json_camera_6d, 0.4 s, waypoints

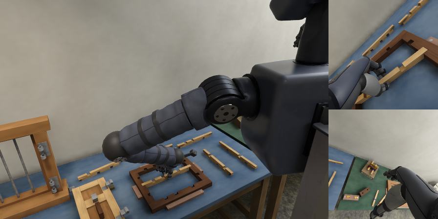R 625 -280 966, 4 91 41, -13 -41 90, 96, tips 15 -12 123, 21 106 124, 4 106 125, -13 107 122, -28 104 102. L 15 325 1077, 0 90 45, 42 41 -81, 11, tips 15 -34 124, 23 -60 126, 6 -59 126, -10 -41 61, -21 -41 55. Base. Camera 1653, -4 -91 -41
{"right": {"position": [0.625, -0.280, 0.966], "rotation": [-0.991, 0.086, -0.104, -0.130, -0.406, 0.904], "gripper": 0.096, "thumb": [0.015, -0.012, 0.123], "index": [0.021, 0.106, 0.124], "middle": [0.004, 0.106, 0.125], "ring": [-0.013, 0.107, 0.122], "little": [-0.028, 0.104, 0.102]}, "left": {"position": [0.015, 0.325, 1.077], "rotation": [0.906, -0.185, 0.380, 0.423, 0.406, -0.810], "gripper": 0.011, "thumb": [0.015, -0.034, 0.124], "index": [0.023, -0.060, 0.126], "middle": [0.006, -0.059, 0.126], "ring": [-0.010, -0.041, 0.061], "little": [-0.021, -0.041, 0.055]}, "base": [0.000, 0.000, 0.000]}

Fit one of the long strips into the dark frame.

{"right": {"position": [0.625, -0.280, 0.966], "rotation": [-0.991, 0.086, -0.104, -0.130, -0.407, 0.904], "gripper": 0.096, "thumb": [0.015, -0.012, 0.123], "index": [0.021, 0.106, 0.124], "middle": [0.004, 0.106, 0.125], "ring": [-0.013, 0.107, 0.122], "little": [-0.028, 0.104, 0.102]}, "left": {"position": [0.015, 0.326, 1.078], "rotation": [0.902, -0.189, 0.388, 0.432, 0.400, -0.809], "gripper": 0.011, "thumb": [0.016, -0.032, 0.125], "index": [0.023, -0.061, 0.126], "middle": [0.007, -0.059, 0.125], "ring": [-0.010, -0.040, 0.061], "little": [-0.021, -0.041, 0.055]}, "base": [0.000, 0.000, 0.001]}
